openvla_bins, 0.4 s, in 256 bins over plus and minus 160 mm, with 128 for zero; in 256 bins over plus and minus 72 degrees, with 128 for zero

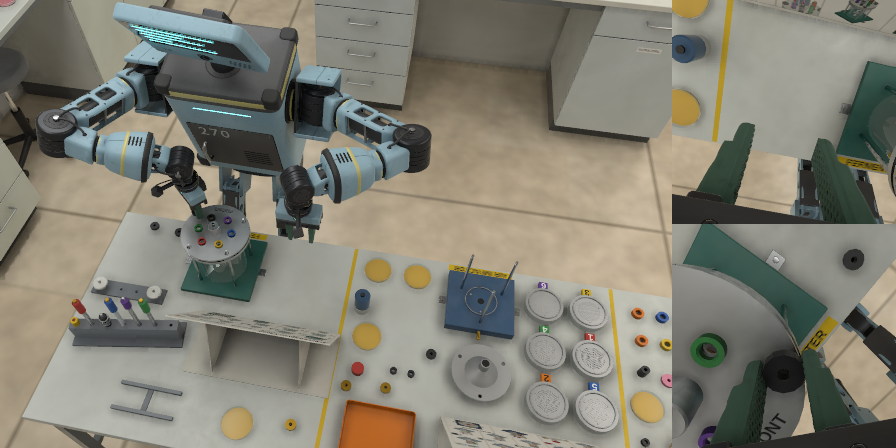R -412 -40 1666, 1 58 81, -61 -64 47, 28. L -92 32 1491, 0 59 81, -98 -16 12, 45. Base. Camera 1539, 0 -59 -81

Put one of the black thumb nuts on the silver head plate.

128 128 128 127 146 153 0 128 128 128 128 128 128 104 128 128 128
